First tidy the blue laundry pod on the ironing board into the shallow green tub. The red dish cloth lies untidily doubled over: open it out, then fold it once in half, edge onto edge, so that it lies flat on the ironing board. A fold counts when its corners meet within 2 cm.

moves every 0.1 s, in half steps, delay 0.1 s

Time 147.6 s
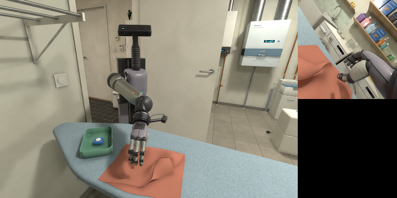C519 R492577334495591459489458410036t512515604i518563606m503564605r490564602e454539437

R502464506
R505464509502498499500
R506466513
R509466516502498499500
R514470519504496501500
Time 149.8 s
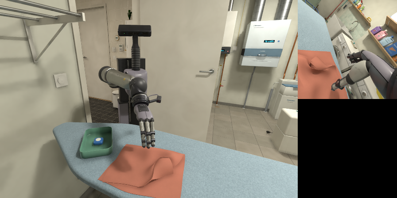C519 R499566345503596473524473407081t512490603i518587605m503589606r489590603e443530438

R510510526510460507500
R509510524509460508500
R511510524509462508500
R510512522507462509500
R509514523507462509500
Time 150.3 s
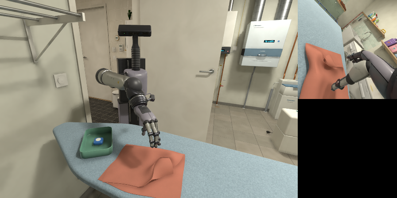C519 R501569350504598481551481416081t512490603i518585605m503589606r489590603e439533437

R509516523505462509500
R509518523503462510500
R509520523503462510500
R507522523503462510500
R507526523503462510500
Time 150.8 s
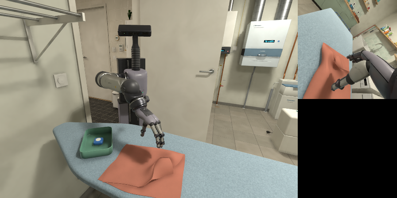C519 R503573354503599485573488433081t512490603i518585605m503589606r489590603e439537436

R507528523501462510500
R507530523500464508500
R507532523500464508500
R507534523500464508500
R507536523500464506500
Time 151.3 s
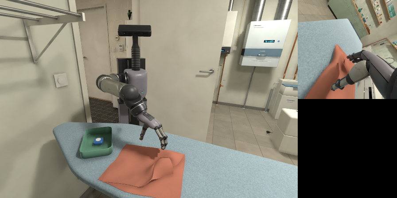C519 R505579359500599486589494455081t512490603i518586605m503589606r489590603e440541435

R505528517499470504500
R501516512
R502506506499492502500
R501500504
hold
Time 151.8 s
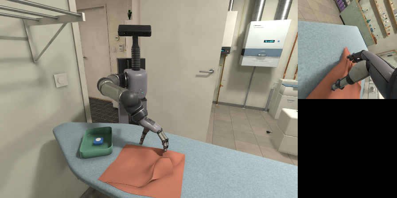C519 R505585362499599486596497472081t512490603i518586605m503589606r489590603e441544435

hold
hold
hold
R501496504
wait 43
R501508502
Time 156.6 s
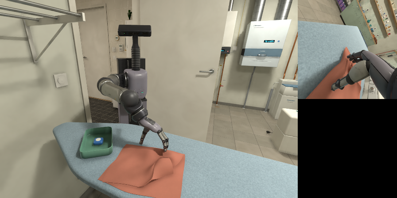C519 R505585362499599486596497472081t512490603i518588605m503589606r489590603e441544435

R498518501e497518497
R498524499
R498524499499500498500
R498520499
R498518501
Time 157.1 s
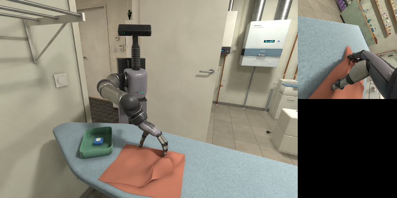C519 R505589362499599486596497472081t512490603i518588605m503590606r489590603e441547434

R501514502
R501512502i500502499m501500499
R502510501
hold
hold
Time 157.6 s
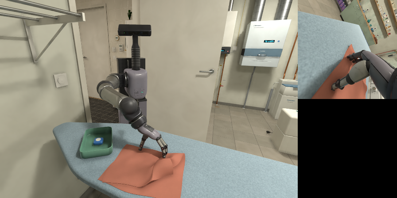C519 R505592361499599486596496472081t512490603i518587605m503589605r489590603e440549434

R501500502i500503499
R500498508
R499498513500498500500
R499496517500496500500
R499496519
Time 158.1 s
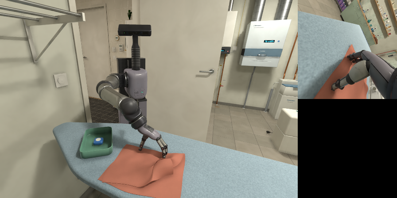C519 R505592362499599486596497473081t512490603i518588604m503590605r489590603e440549434

R499498519500496500500
R501498518500496500500
R501498518500494500500
R499498519
R499498519500496500500
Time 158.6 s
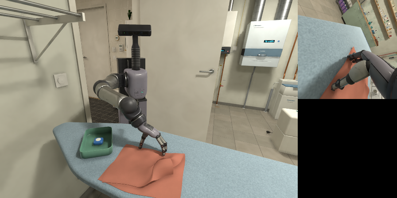C519 R505592366500599486597496476081t512490603i518588604m503590605r489590603e436548434

R499498517500496500500
R499498513
hold
hold
hold
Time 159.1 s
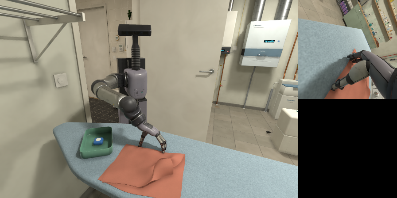C519 R504592368500599486597496478081t512490603i518588604m503590605r489590603e433548435

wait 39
R501488502
R501480502
R498474501501502502500
R498478501
R494480493501504502500
R490484488500504500500
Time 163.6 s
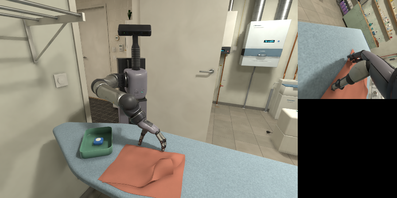C519 R504589368500599486597497477081t512490603i518588604m503590605r489590603e433546435

R486488481502506499500
R483492478502506499500
R483498478502506499500
R486504481500506500500
R490512486501506502500
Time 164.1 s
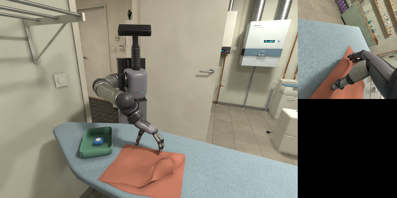C519 R501587364499599487596497474081t512490603i518588604m503590605r489590603e435546435

R491514492501506502500
R494514495
R498512499
R501512502
R503512503
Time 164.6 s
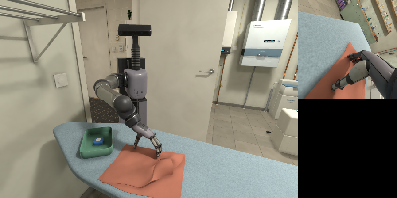C519 R499590361498599488595498470081t512490603i518589604m503590605r489590603e436547434

R502510501
R501508502
R501504502
R501502502
Rt501500500
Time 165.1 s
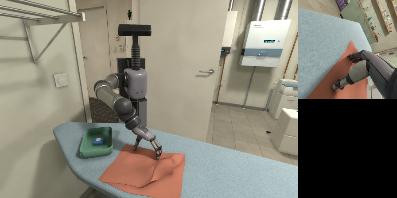C519 R499593361498599488595498470081t512490603i518589604m503590605r489590603e436548434

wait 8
Rt502500499
hold
hold
Rt502502501i500501500
Rt501504502
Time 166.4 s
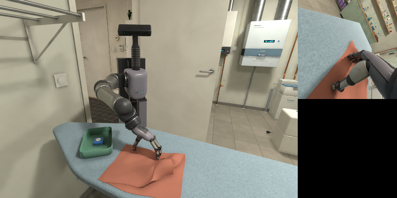C519 R499593361498599488595498470081t513489602i518589604m503590605r489590603e437548434

Rt501505502i500501500
Rt501505502
Rt502505501
Rt502506501i500499500
Rt501505501
Rt501503501i500501500
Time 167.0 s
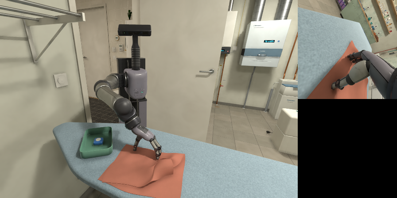C519 R499593361498599488595498470081t513491603i518589604m503590605r489590603e437548434

Rt501501499
Rt501502500i500503499
hold
hold
hold
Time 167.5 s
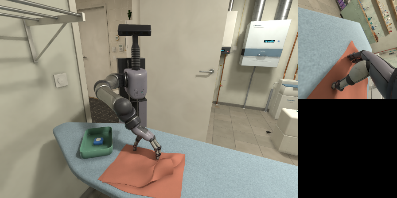C519 R499593361498599488595498470081t513491603i518590604m503590605r489590603e437548434

hold
Ri500499500
hold
hold
Rt500502500
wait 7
R502502501
hold
R502504501
R503504503
R502504508500498500500
R501504510
